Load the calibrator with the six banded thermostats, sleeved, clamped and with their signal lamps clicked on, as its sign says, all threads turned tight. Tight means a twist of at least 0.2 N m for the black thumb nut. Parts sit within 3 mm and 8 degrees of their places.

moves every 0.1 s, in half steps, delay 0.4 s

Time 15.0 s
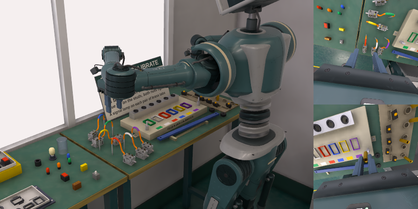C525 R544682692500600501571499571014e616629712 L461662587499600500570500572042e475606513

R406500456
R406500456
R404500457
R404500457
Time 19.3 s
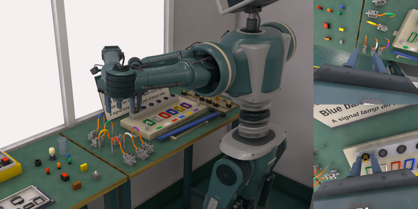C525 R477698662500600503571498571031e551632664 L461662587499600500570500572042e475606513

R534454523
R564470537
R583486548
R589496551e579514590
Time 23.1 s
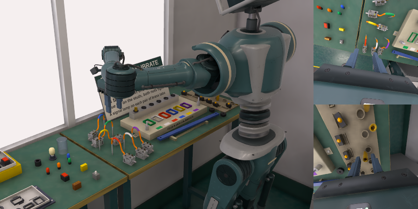C525 R582705723501600501571499571031e651626706 L461662587499600500570500572042e475605513

hold
hold
hold
hold
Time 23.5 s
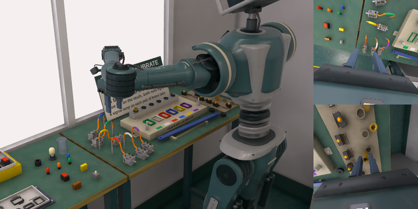C525 R582705723501600501571499571015e651626706 L461662587499600500570500572042e475605513

hold
R497474499
R495446498
R487430493
R475428486
R451438473
R429454462
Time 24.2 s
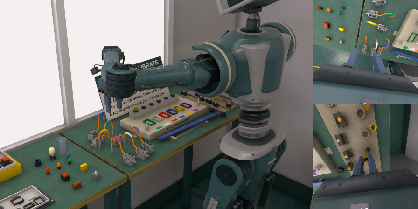C525 R582701723501600501570499571014e652624706 L461662587499600500570500572042e475605513

R414472454e422508524
R407490449e410512521
R404498448e404516515
R404500448e401518508
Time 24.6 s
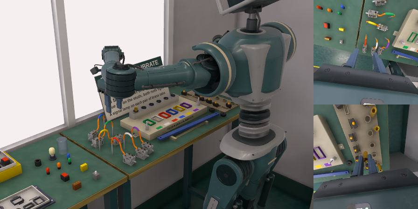C525 R573687718500600501571499571014e645624709 L461662587499600500570500572042e475605513

R405500450e402516501
R404500448e401512494
R404500448
R406500447
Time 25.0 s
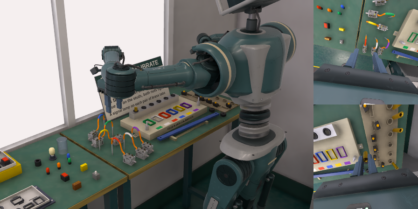C525 R553684707501600501571499571014e624627712 L461662587499600500570500572042e475605513

R406500447
R405500450
R405500450
R404498448
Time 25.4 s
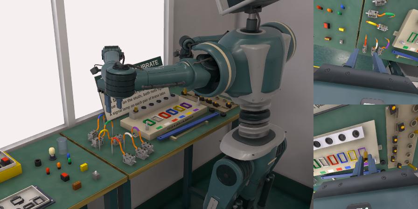C525 R531684696501600501571498571014e601629709 L461662587499600500570500572042e475605513

R404498448
R407500449
R417502455
R429506462
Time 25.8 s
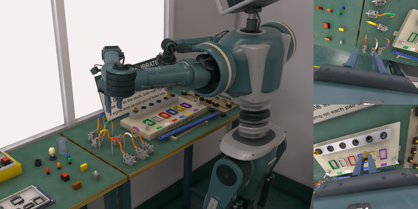C525 R510684684501600501571498571014e580629700 L461662587499600500570500572042e475605513

R452516475
R475524486
R491518496
hold
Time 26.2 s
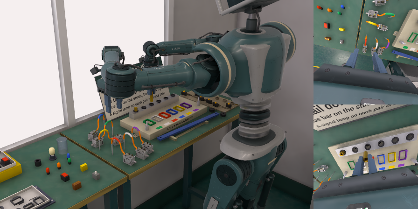C525 R491684674501600502571498571014e563627685 L461662587499600500570500572042e475605513

hold
hold
hold
R500502500
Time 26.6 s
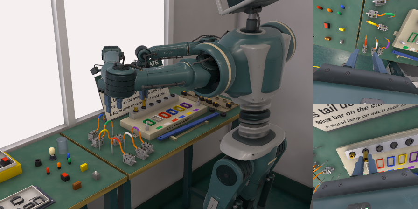C525 R486688671500600502571498571014e560628681 L461662587499600500570500572042e475605513

R500506500
R500510500
R501512502
R500512500
R500512500
R500510500
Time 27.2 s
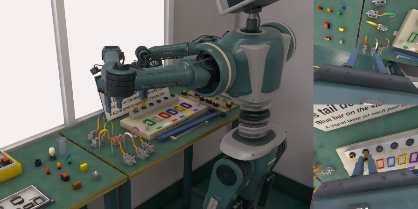C525 R486689671500600502571498571014e560629681 L461662587499600500570500572042e475605513

R500510500
R502512499
R502512499
R500510500
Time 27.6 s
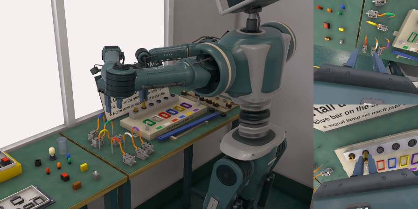C525 R486692671500600502571498571014e560630680 L461662587499600500570500572042e475605513

R500510500
R500510500
R500512500
R500512500
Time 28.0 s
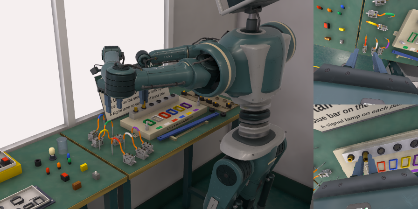C525 R486694671500600502571498571014e560631680 L461662587499600500570500572042e475605513

R500510500
R500510500
R500508500
R500504500
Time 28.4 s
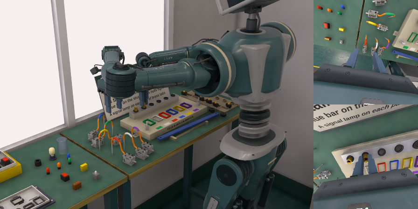C525 R486697671500600502571498571014e560632679 L461662587499600500570500572042e475605513

hold
hold
R500502500500500500517
hold
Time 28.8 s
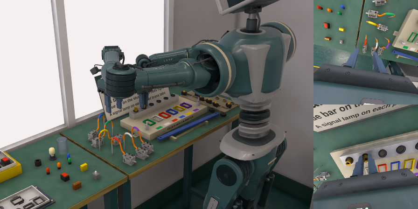C525 R486698671500600502571498571014e560633679 L461662587499600500570500572042e475605513

hold
hold
R500500500
hold
hold
